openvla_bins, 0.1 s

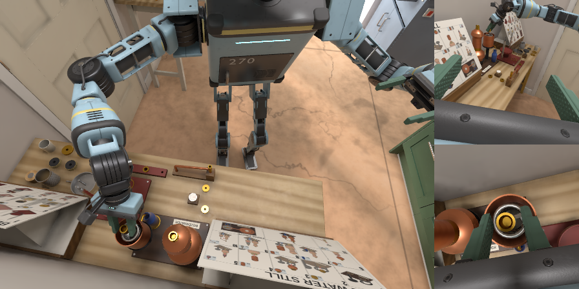R -252 229 618, -6 85 52, -99 -14 10, 36. L 462 -110 593, -96 26 -1, -23 -82 52, 110. Base. Camera 900, -1 -49 -87

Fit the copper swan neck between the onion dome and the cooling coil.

134 120 130 128 128 128 84 128 128 128 128 128 128 255 128 128 128
